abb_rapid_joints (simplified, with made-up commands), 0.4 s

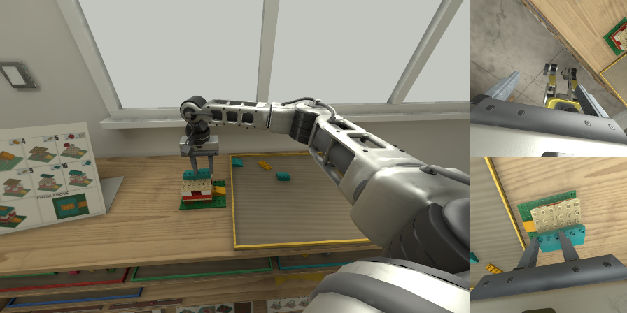R joints 88 35 -87 82 -91 91 75, 518 -182 112, 0 1 -100, 48 88 1, 40. L joints -12 141 44 100 144 -97 41, 337 221 397, 0 0 -100, 0 -100 0, 110. Torso joints 386. Base. Head -33 35. Camera 113 -48 457, 69 -45 -57, -54 -84 0
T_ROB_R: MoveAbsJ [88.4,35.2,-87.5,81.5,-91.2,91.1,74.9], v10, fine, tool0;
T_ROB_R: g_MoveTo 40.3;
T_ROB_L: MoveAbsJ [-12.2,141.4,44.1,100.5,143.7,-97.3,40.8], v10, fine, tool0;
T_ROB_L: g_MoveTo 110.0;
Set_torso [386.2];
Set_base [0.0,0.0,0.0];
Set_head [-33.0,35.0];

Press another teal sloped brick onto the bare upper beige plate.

T_ROB_R: MoveAbsJ [89.6,35.5,-89.4,81.8,-90.0,90.0,75.0], v20, fine, tool0;
T_ROB_R: g_MoveTo 55.3;
T_ROB_L: MoveAbsJ [-12.3,141.4,44.1,100.5,143.7,-97.3,40.8], v10, fine, tool0;
